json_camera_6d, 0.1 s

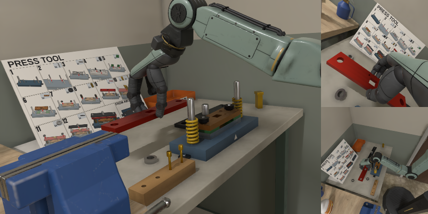R -27 6 780, 7 97 25, -75 -11 65, 44, tips 19 24 149, 31 87 150, 9 88 150, -13 52 67. Base. Camera 306, -8 -97 -24
{"arm": {"position": [-0.027, 0.006, 0.780], "rotation": [-0.654, 0.233, -0.720, -0.753, -0.108, 0.649], "gripper": 0.044, "thumb": [0.019, 0.024, 0.149], "index": [0.031, 0.087, 0.150], "middle": [0.009, 0.088, 0.150], "ring": [-0.013, 0.052, 0.067]}, "base": [0.000, 0.000, 0.000]}

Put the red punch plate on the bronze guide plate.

{"arm": {"position": [0.003, -0.015, 0.783], "rotation": [-0.654, 0.235, -0.719, -0.752, -0.102, 0.651], "gripper": 0.029, "thumb": [0.022, 0.056, 0.140], "index": [0.030, 0.072, 0.147], "middle": [0.007, 0.073, 0.146], "ring": [-0.013, 0.052, 0.067]}, "base": [0.000, 0.000, 0.000]}
